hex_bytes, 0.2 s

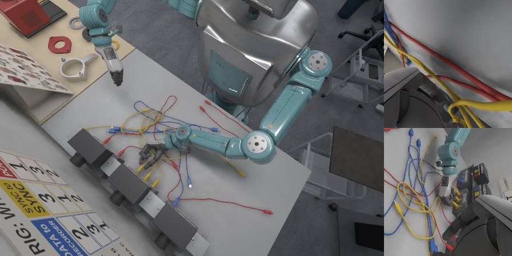R -286 630 454, -25 95 -17, 56 0 -83, 12, tips 15 28 124, 15 66 125, 6 44 74. L -172 778 142, -54 22 -81, 73 -35 -58, 10, tips 15 -29 125, 16 -64 125, 6 -44 74. Base. Camera 809, 4 93 37, 100 -4 0

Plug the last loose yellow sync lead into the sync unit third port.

800800800800800800E00800800800800800800800800800800800800800800800EC48037D480380B80E7F5800800800800800800
